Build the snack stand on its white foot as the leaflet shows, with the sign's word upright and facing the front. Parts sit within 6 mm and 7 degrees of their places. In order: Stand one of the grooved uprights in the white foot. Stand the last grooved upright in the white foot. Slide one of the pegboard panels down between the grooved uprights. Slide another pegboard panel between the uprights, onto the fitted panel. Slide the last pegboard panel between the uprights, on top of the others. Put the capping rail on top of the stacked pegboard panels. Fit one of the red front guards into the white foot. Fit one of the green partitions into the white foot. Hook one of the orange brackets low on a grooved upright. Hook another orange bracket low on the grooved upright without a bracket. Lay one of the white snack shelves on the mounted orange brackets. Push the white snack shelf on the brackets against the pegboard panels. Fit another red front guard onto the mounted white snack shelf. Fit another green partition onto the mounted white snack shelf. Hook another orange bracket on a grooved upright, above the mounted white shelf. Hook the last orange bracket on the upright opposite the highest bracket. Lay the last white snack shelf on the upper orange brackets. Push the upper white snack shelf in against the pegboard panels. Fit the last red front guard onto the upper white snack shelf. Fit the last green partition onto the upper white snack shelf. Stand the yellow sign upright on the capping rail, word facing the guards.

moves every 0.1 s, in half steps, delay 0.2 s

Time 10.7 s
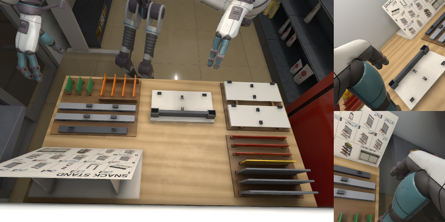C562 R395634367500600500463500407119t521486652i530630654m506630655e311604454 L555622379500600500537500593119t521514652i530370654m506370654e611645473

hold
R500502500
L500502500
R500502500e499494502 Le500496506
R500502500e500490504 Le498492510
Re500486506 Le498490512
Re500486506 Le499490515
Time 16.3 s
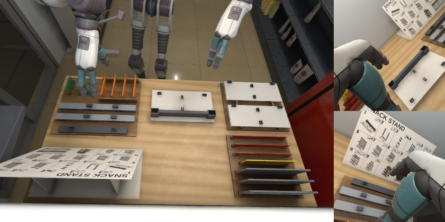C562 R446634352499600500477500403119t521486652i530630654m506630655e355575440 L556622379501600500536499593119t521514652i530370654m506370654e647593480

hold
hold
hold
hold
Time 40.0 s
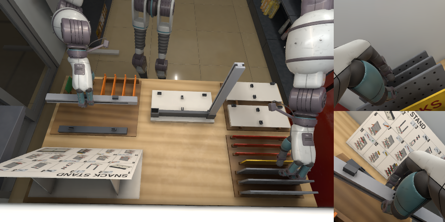C562 R430657345483597481518484403022t521536653i530579654m505579654e379654469 L613660278499595468502532595015t522460653i530424655m506424654e610557416

R530436495480478521500
R530440497480478521500e478474485
R533442499478476522500
R533446499478476522500
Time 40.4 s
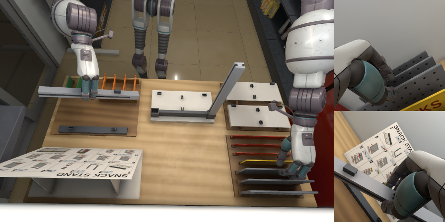C562 R436642343472588463537474411022t521536653i530578654m505579654e376649466 L613660278499595468502532595015t522460653i530424655m506424654e610557416

R533448500478478522500
R535448502478478522500
R537450502478478522500
R537454502480478519500
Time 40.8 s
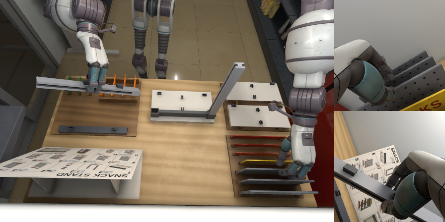C562 R444628342465573441558468425022t522536653i530578654m505579654e372645463 L613660278499595468502532595015t522460653i530424655m506424654e610557416

R540458503480478521500
R542458505478478522500
R546460506478478522500
R549464507478476522500
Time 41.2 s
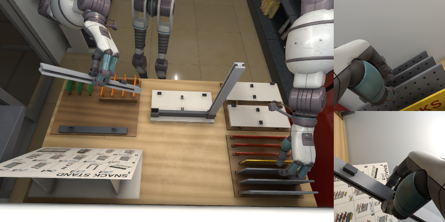C562 R452619342465559427573469439022t522536653i530578654m505579654e370641461 L613660278499595468502533595015t522460653i530424655m506424654e610557416

R553470506478476522500
R555474508478478522500
R561480508478478522500
R565488507480476521500
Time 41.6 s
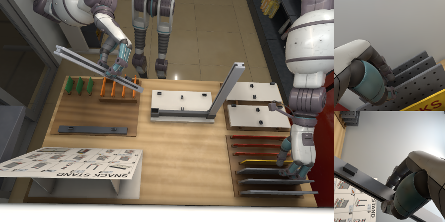C562 R464611343471538412588474460022t522536653i530578654m505579654e369637458 L613660278499595468502532595015t522460653i530424655m506424654e610557416

R569500506480476521500
R571510506478478522500
R573530505478478522500e514500489
R573544505478478522500
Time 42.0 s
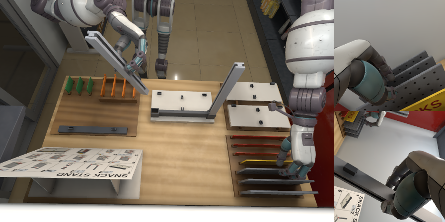C562 R480610344482519404597485478022t522536653i530578654m505579654e371636455 L613660278499595468502532595015t522460653i530424655m506424654e610557416

R564560503480478521500
R551572500484480518500t502528490m501491497
R529566499489486513500
R511550502
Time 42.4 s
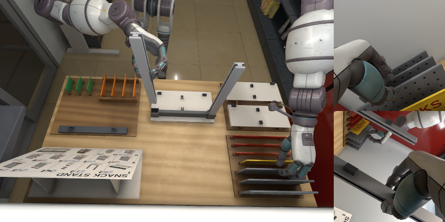C562 R493619344493504400600497493022t522536653i530578654m506579654e375639455 L613660278499595468502532595015t522460653i530424655m506424654e610558416

R500526500499498502500
hold
hold
hold
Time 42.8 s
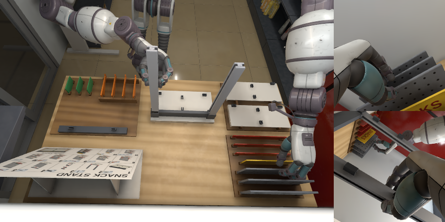C562 R496628344498500400600502498022t522536653i530579654m506579655e376642457 L613660278499595467502533595015t522460653i530424655m506424654e610557416

R498500500500498500500
R498504500500496500500 L500502500
R500508502498494500500 L500502500e495500495
R500510502498494500500 L500506500e490498494
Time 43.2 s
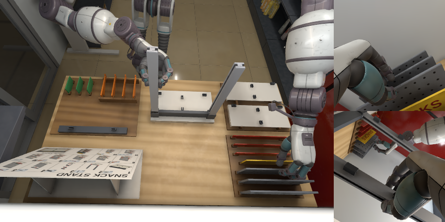C562 R496628344499500400600502499022t522536653i530579654m506579655e375641457 L613660278499595468502532595015t522460653i530424655m506424654e610558416

R500510500 L500506498500500498500e490498492
R500510500 L500508498e490500492
R500510500 L500508498e490500492
R500508500 L500506500e490498492
